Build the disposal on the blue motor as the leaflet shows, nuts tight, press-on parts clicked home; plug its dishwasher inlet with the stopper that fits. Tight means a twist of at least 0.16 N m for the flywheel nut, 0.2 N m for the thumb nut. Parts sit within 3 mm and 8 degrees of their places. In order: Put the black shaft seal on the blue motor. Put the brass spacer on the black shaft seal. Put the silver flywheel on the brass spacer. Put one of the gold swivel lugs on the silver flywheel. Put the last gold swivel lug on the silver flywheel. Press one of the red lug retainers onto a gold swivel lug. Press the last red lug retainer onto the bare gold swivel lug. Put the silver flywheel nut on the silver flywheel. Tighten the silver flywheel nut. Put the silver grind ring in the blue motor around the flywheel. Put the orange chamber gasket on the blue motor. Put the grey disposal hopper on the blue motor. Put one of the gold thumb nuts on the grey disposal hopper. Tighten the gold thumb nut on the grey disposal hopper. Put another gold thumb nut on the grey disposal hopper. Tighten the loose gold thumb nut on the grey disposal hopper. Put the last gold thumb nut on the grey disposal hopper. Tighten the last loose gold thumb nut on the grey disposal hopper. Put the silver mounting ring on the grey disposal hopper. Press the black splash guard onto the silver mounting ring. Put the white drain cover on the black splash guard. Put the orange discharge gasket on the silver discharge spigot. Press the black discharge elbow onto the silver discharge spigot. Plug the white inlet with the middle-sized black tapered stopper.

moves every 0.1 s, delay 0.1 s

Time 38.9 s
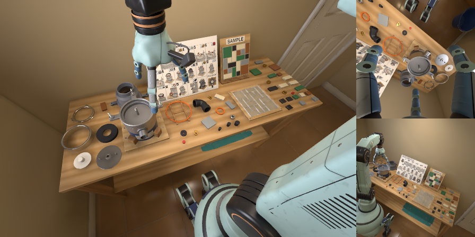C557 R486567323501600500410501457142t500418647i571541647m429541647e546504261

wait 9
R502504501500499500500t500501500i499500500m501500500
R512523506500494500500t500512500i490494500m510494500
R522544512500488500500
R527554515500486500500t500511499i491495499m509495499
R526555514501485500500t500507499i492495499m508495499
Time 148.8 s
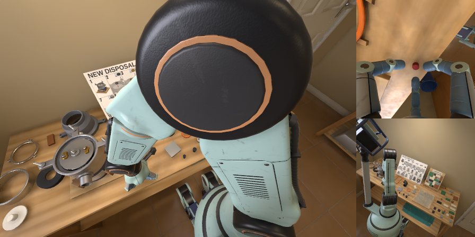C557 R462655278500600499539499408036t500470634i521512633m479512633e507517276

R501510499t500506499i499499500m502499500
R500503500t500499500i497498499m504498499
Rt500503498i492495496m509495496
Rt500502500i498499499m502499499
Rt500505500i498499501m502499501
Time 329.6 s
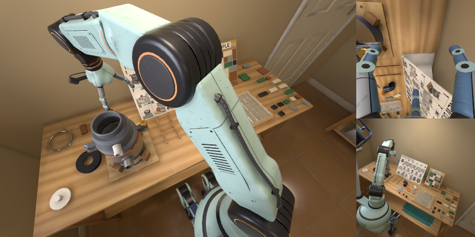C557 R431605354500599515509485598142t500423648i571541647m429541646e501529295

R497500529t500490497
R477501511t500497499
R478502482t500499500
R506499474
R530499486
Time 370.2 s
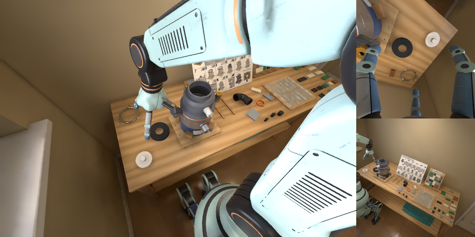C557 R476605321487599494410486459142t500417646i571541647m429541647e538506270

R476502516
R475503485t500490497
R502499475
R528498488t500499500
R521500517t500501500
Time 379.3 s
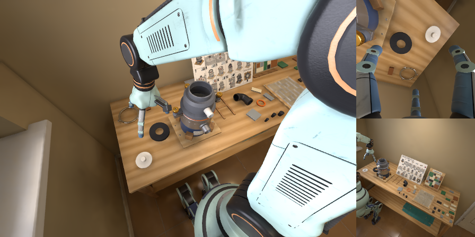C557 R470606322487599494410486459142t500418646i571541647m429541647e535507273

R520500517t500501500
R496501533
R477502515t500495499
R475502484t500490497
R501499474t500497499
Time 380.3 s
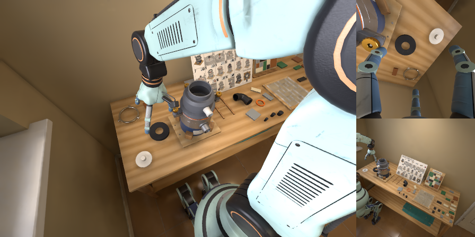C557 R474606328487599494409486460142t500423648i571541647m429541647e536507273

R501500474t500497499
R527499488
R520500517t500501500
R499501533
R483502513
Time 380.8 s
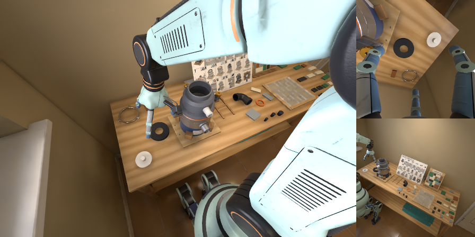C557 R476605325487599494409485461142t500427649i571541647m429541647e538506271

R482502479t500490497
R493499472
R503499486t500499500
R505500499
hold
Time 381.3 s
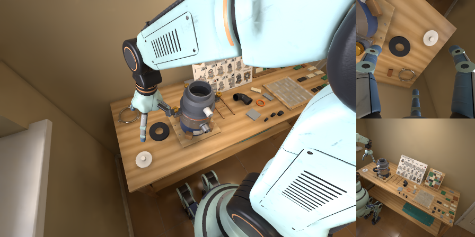C557 R472606319487599495410486459142t500417646i571541647m429541647e537506271

hold
hold
hold
hold
R500500501
R500500502
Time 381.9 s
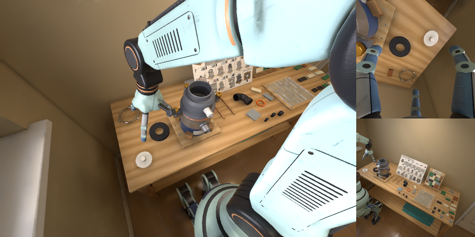C557 R472606320487599494410486459142t500418646i571541647m429541647e538506270

R500500501
hold
hold
R510500500
R518500503
R510499520
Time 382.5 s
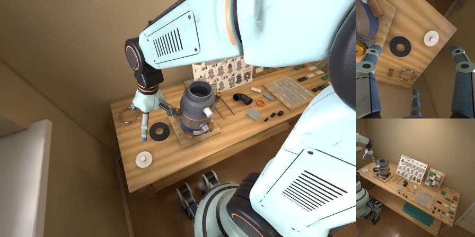C557 R474606320487599494410486459142t500418646i571541647m429541647e538506270

R493500533500500499500
R476502515
R475502484t500490497
R502499474
R527499487t500499500
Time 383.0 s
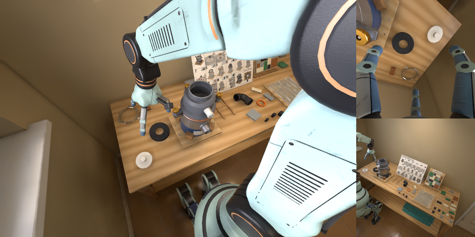C557 R470606323488599494409487460142t500418647i571541647m429541647e535507273

R521500516t500501500
R498500533
R476501516
R474503487t500490497
R501500475
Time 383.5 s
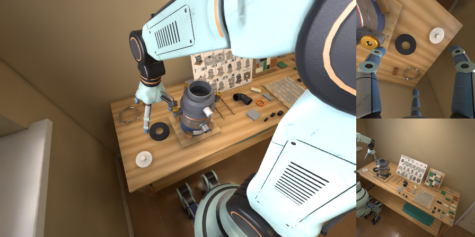C557 R473606327488599494409487461142t500421648i571541647m429541647e535507274

R528499488t500499500
R521500516
R498500533t500501500
R481501514
R474501493t500495498
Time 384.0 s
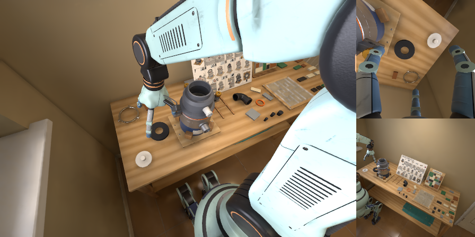C557 R476606325489599492407487465142t500422649i571541647m429541647e536507274

R484502484t500496498
R495499488t500499500
hold
hold
hold
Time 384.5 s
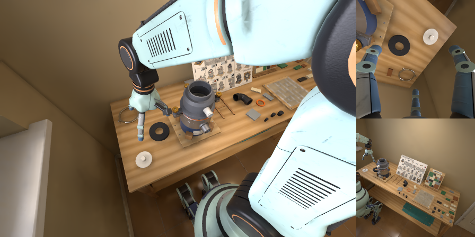C557 R470606320488599494409487460142t500417647i571541647m429541647e536506272

hold
R500500499
R500500499
hold
hold
hold
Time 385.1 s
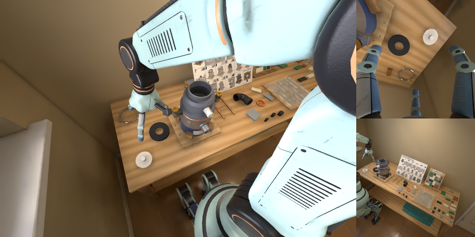C557 R470606320488599494410486459142t500418647i571541647m429541647e536506272

R503500497
R507500495
R516500497
R522500502
R516500507
R505500511
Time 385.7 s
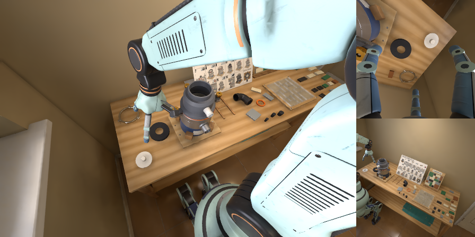C557 R476606319487599494410486459142t500418647i571541647m429541647e539505269

R497500514500500500500
R495500515
R494500518
R493501520
R493501519t500499499
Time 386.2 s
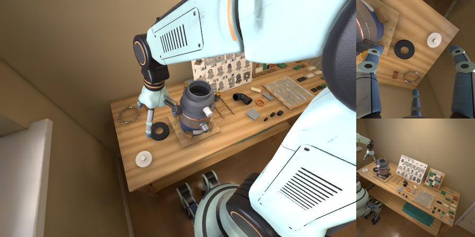C557 R477606324488599493408486464142t500419647i571541647m429541647e537506272

hold
Rt500498498
hold
Rt500497499
R492500515t500497499
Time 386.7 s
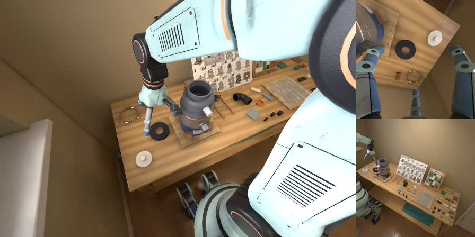C557 R477606325489599493406487470142t500420647i571541647m429541647e536506274

R490500516t500497499
Rt500498499
hold
hold
R492499516t500501501
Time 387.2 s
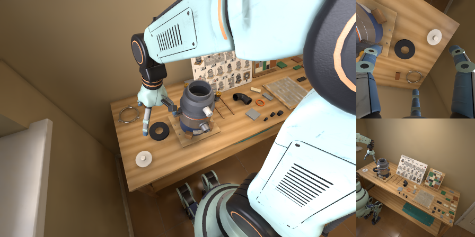C557 R475606325488599493405487471142t500416645i571541647m429541647e535507274

R490499515
Rt500502501
Rt500504502
Rt500506502
Rt500506503
R493499514t500507503
R498499505t500508503
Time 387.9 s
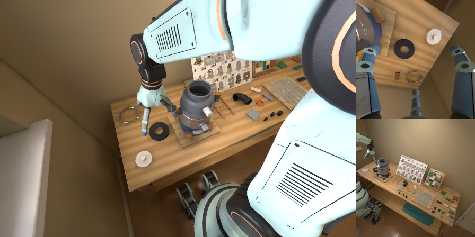C557 R475606325488599493405486472142t500414645i571541647m429541647e535507274

R501499496t500509503
R490499492t500509503
R478500491
R483500493t500498500
R494500497t500496499
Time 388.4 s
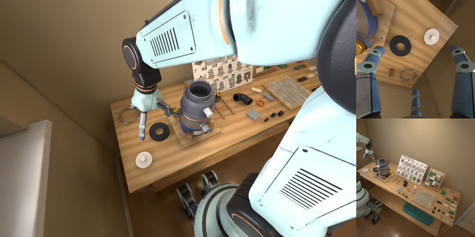C557 R470606320487599494409486461142t500423648i571541647m429541647e537506271

Rt500496499
Rt500498499
R498502503500501500500t500504499i495497500m505497500
R486511514499511498500t500508501i496497502m505497502
R473520527498522496500t500512503i484490505m517491505
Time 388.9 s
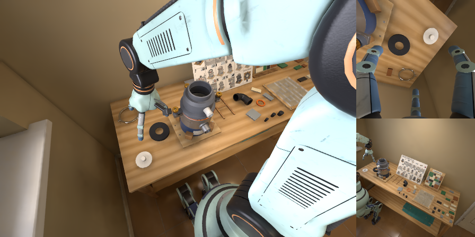C557 R469607321487599495409486462142t500421647i568540647m431539647e535507272

R465526534498527496500t500503499i497498499m503499499
R465527534499528496500i500500498m500500498
R467526533499528497500t500498498i504503497m496502497
R467526533500528497500t500501499i500500498m500500498
R466527535500528497500t500510502i486492502m513492502
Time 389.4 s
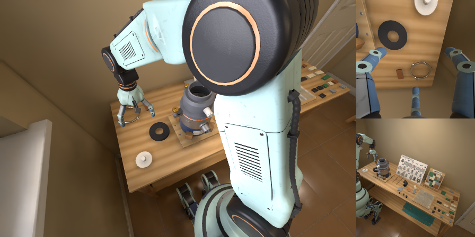C557 R451620339493600496401494511131t500427647i564537647m436537647e516517289

R466526534500528497500t500502500i498499500m502499500
R466526534501528497500
R467527532502527497500
R472529527502523498500
R479529521501517499500
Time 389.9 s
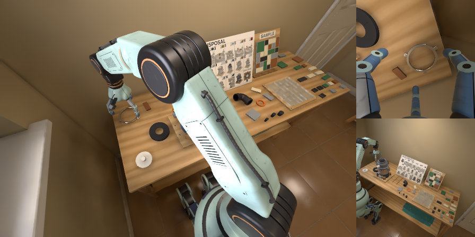C557 R434635356499600499418500558124t500430647i560535647m440535647e497538304

R489518511501510500500
R496507504
hold
hold
hold
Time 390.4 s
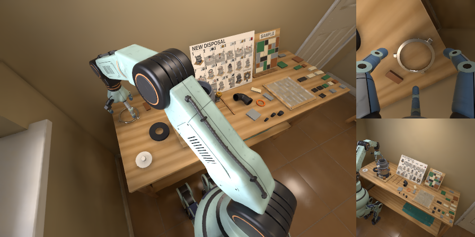C557 R429641361500600500426500567125t500429647i561535647m439535647e491549308

hold
R500499501
hold
hold
hold
R500508500500514500500
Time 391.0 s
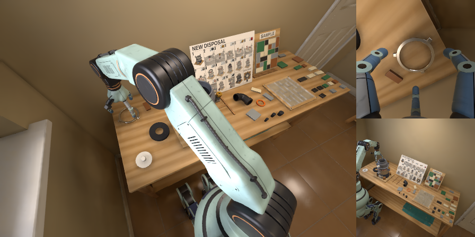C557 R429641361500600500426500567125t500429647i561535647m439535647e491548308

R500517501500528499500
R500521502500533499500
R500520502500533500500
R501520501500527500500
R501518500500518500500
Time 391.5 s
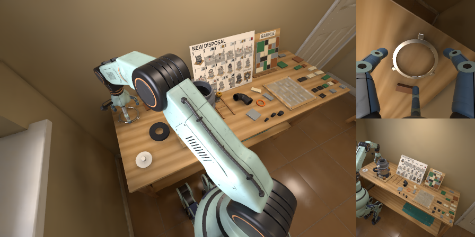C557 R429650361500600500468500595125t500429647i561535647m439535647e490552310

R500511500500510500500
R500503500
R500500500
hold
hold
R500502500
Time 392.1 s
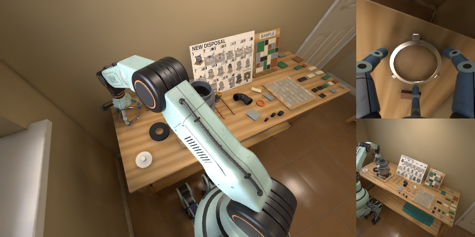C557 R429654361500600500480500598125t500429647i561535647m439535647e489555311

R500504500
R500505500
R500505500
R500507500500499501500
R500500500500500500500
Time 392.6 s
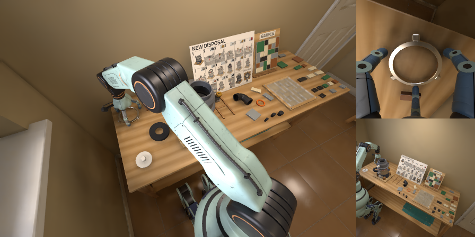C557 R429655362500600501480499598125t500429647i561535647m439535647e488555311

hold
hold
hold
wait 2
Rt500504500i497498500m503498500
R500500500500499501500
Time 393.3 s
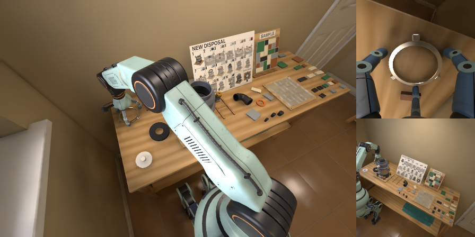C557 R429655361501600500480500598126t500429647i561536647m439536647e489555311

Ri497498500m503498500
Rt500502500i496498500m504498500
Rt500502500i496498500m504498500
Rt500502500i496498500m504498500
Rt500503500i496498500m504498500
Rt500503500i496498500m504497500
Rt500503500i501500500m505497500
R500501500t500498500i501500500m505497500
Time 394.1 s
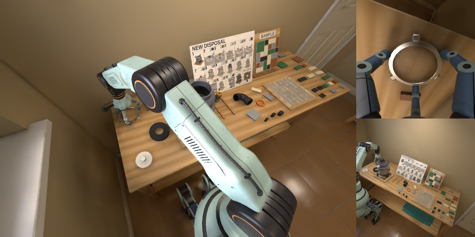C557 R429655361500600501479499598112t500435646i555532647m446531646e489555311

R500502500t500499500i500499500m501499500
R500503500t500506501i491494501m509495501
Rt500515501i481489500m519490501
R500503500t500521500i473485498m527485499
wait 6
R500496500499501500500
R503490500
R510477502500504501500
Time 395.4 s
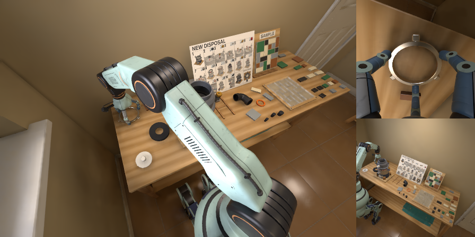C557 R430654361501600500479500598107t500438647i552530647m447530646e489555310

R518466503500506501500
R524458504500508500500
R527457504499509500500
R530456504499510500500
R531457504500510500500
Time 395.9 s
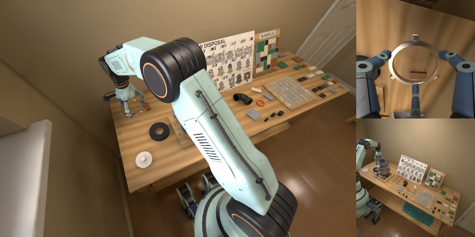C557 R439637363499600500491500600107t500438647i553530647m447530647e498541308

R532457503500510499500
R532458501499509499500
R533458500499509499500
R534460499500510499500
R535461498500510500500
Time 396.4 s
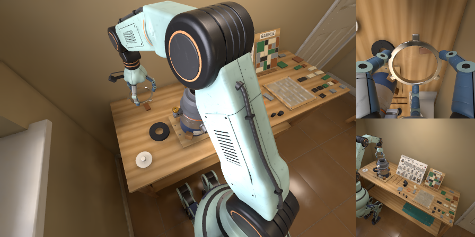C557 R457615364499600500509500600107t500438647i553530647m447530647e511527301

R536461497499509500500
R537462495499509499500
R536462494499510499500
R536463492500510499500
R537464491500510500500
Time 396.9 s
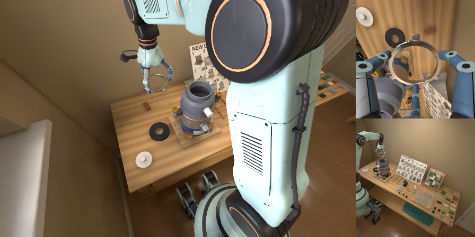C557 R476594362499600500527501596107t500438647i553530647m447530647e524516292

R539467490499509500500
R540471488499509499500
R541483486500509499500
R544493483500510499500
R546500481499510499500m525485498
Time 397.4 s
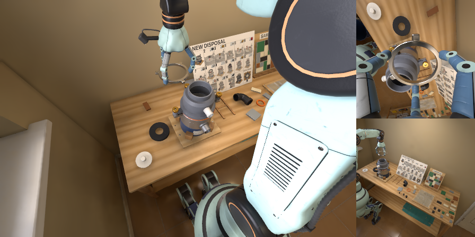C557 R497579356499600500544501590107t500438647i553530647m447530647e535508278

R546504480499509499500
R539511482500508499500
R530515485500506499500
R516511492
R505503497500501499500
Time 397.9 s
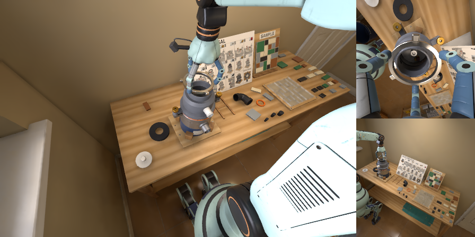C557 R519583346499600500557501582107t500437647i552530647m447530647e541505264

R501500500
hold
hold
hold
R499501500
R499503500
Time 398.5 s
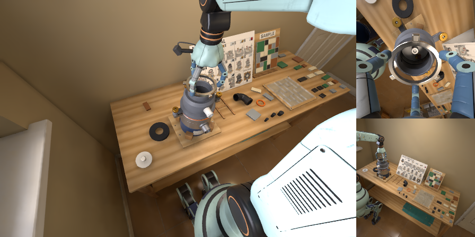C557 R521584345500600500558500582107t500437647i552530647m447530647e542504263

R500504499
R500505499
R500505499
R500505500
R500505500
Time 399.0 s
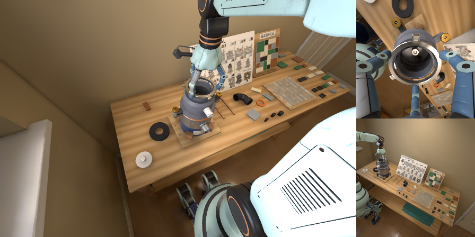C557 R520587345500600500558500582107t500437647i552530647m447530647e542504264

R500504500
R500504500
R500505500
R500505500
R500505500
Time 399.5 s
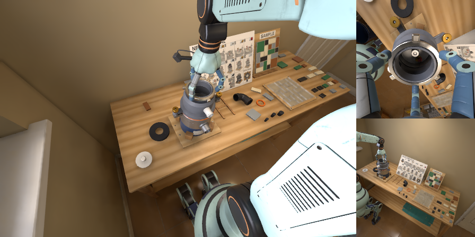C557 R520590345500600500558500582107t500437647i552530647m447530647e541505265

R500505499
R500505500
R500505500
R500505500
R500503500
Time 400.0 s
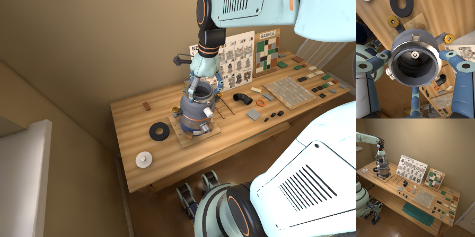C557 R520593345500600500558500582107t500437647i552530647m447530646e541505265

R500499500
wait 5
R500500500t500514500i482490500m517489500
Rt500504500i495497500m505497500
Rt500499500i501501500m499501500
Rt500497500i503502500m497502500
Rt500495500i504503500m496503500
Rt500492500i508504500m493505500
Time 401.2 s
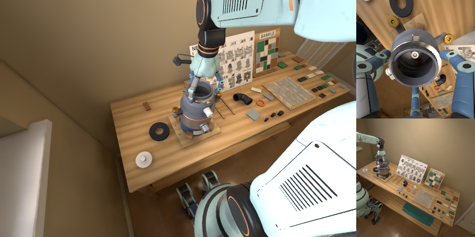C557 R520593345500600500558500582111t500435647i554531647m445531646e541505265

Rt500495500i506503500m495503500
Rt500498500m497502500
hold
Rt500501500
R500499500
R500493500
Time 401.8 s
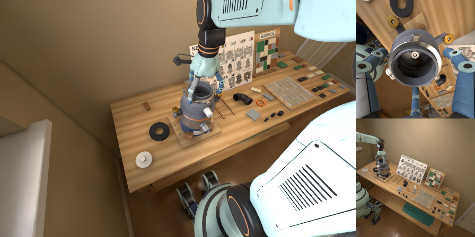C557 R520593345500600500558500582125t500429647i561535647m439535647e541505265

R500485500
R500476500
R500472499
R500482500
hold
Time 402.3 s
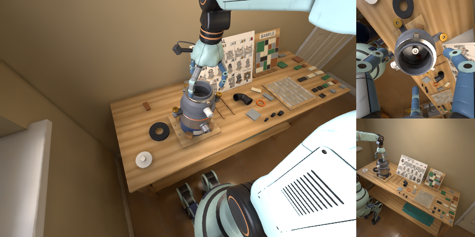C557 R520582345500600500558500582124t500430647i561535647m439535647e542504263

hold
hold
R478496508500488500500t500501500i499500500m502499500
R455493516500477500500t500505500i493496501m507496501
R443492515500472500500t500501500i499500500m501500500
